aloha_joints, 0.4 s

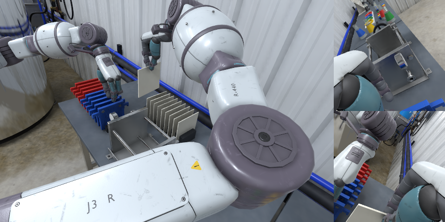R joints 137 28 -81 88 117 -64 -26, 750 99 318, 2 12 -99, 7 99 12, 0, tips 21 50 153, 25 68 155, 9 56 79. L joints 110 63 -61 117 111 -73 -33, 616 189 173, 0 -3 -100, -8 100 -3, 7, tips 22 -39 153, 24 -78 155, 8 -54 93. Torso joints 279. Base. Camera 323 -443 605, 57 57 -59, 74 -66 9
[1.914, 1.106, -1.068, 2.044, 1.934, -1.278, -0.583, 0.06, 0.022, -0.039, 0.153, 0.024, -0.078, 0.155, 0.008, -0.054, 0.093, 2.391, 0.489, -1.418, 1.544, 2.040, -1.109, -0.451, 0.00, 0.021, 0.050, 0.153, 0.025, 0.068, 0.155, 0.009, 0.056, 0.079, 0.279, 0.000, 0.000, 0.000]

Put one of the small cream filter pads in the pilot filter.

[1.916, 1.105, -1.068, 2.045, 1.934, -1.281, -0.581, 0.06, 0.022, -0.039, 0.154, 0.024, -0.078, 0.155, 0.008, -0.054, 0.094, 2.352, 0.674, -1.352, 1.778, 2.134, -1.148, -0.527, 0.00, 0.022, 0.061, 0.150, 0.026, 0.058, 0.151, 0.009, 0.056, 0.078, 0.278, 0.000, 0.000, 0.000]
